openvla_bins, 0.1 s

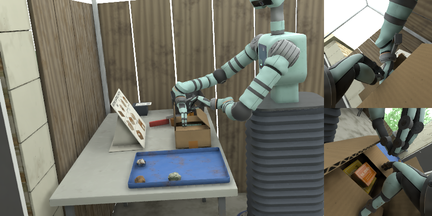R 127 86 1874, 7 97 25, -4 25 -97, 81, tips 13 -26 94, 18 104 95, 4 106 94. L 162 -4 1847, -75 53 40, 59 80 3, 0, tips 12 -35 103, 19 -42 105, 3 -41 105. Base. Camera 660, -8 -96 -25

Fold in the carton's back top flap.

128 128 128 128 128 128 255 128 128 128 128 128 128 128 128 128 128 128 128 128 128 128 0 128 128 128 128 128 128 128 128 128 128 128 128
